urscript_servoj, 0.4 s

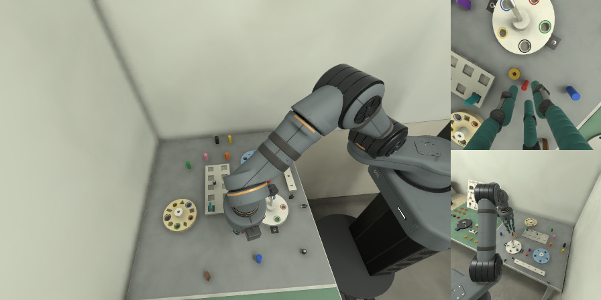R joints 21 -46 39 90 -26 62 -59, 587 80 67, 3 -13 -99, -95 29 -7, 30. Torso joints 748. Base. Camera 597 338 711, 3 -67 -74, -100 5 -9
servoj([0.3590, -0.8001, 0.6721, 1.5745, -0.4624, 1.0894, -1.0232])
rq_move(196)
set_torso([0.748])
set_base([0.000, 0.000, 0.0000])

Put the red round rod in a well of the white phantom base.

servoj([0.4236, -0.7796, 0.6735, 1.5886, -0.2955, 1.0266, -0.9724])
set_base([0.000, 0.000, -0.0001])
